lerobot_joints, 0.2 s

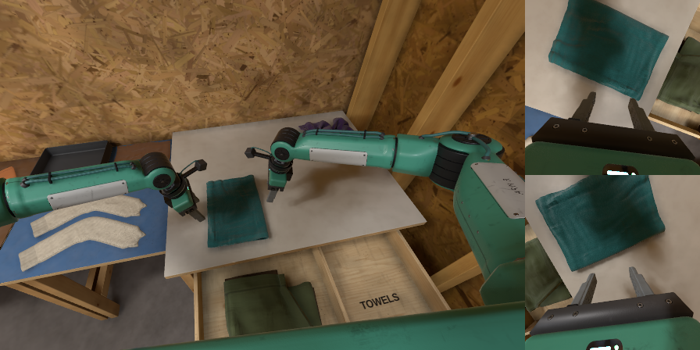R joints 73 30 -94 91 77 -68 -19, 602 -82 245, 4 18 -98, 99 -13 2, 62. L joints 73 45 -97 105 75 -60 -9, 551 152 247, 8 -26 -96, -95 -32 1, 62. Torso joints 787. Base. Head -6 49. Camera 134 -8 866, 65 -7 -75, -10 -99 0
{"right_j1.pos": 73.5, "right_j2.pos": 30.1, "right_j3.pos": -94.5, "right_j4.pos": 91.5, "right_j5.pos": 77.5, "right_j6.pos": -67.7, "right_j7.pos": -19.5, "right_grip.pos": 56, "left_j1.pos": 73.2, "left_j2.pos": 44.5, "left_j3.pos": -97.2, "left_j4.pos": 105.4, "left_j5.pos": 75.5, "left_j6.pos": -59.8, "left_j7.pos": -8.7, "left_grip.pos": 56, "t1.pos": 787.2, "forward.pos": 0.0, "left.pos": 0.0, "turn_left.pos": 0.0, "pan.pos": -5.8, "tilt.pos": 48.8}

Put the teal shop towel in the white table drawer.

{"right_j1.pos": 73.6, "right_j2.pos": 25.8, "right_j3.pos": -95.1, "right_j4.pos": 87.0, "right_j5.pos": 79.0, "right_j6.pos": -69.0, "right_j7.pos": -27.3, "right_grip.pos": 56, "left_j1.pos": 74.1, "left_j2.pos": 40.4, "left_j3.pos": -98.0, "left_j4.pos": 99.1, "left_j5.pos": 79.5, "left_j6.pos": -59.9, "left_j7.pos": -18.0, "left_grip.pos": 56, "t1.pos": 787.2, "forward.pos": 0.0, "left.pos": 0.0, "turn_left.pos": 0.0, "pan.pos": -5.8, "tilt.pos": 48.8}
